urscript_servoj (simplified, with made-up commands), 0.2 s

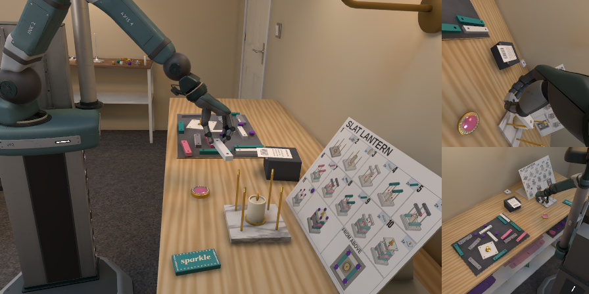R joints -70 23 111 6 -25, 250 535 167, 27 -1 -96, -1 100 -1, 17, tips 15 29 124, 22 61 125, 4 62 125. Torso joints 615. Base. Camera 1156 249 545, -87 29 -39, 29 95 5
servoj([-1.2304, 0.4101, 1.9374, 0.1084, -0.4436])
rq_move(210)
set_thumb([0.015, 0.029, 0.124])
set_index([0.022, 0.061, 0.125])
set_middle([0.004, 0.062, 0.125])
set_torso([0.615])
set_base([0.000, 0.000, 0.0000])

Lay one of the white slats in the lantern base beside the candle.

servoj([-1.1365, 0.4893, 1.8081, 0.1513, -0.4517])
rq_move(249)
set_thumb([0.017, 0.047, 0.119])
set_index([0.021, 0.050, 0.121])
set_middle([0.004, 0.056, 0.122])
set_base([0.000, 0.000, 0.0005])
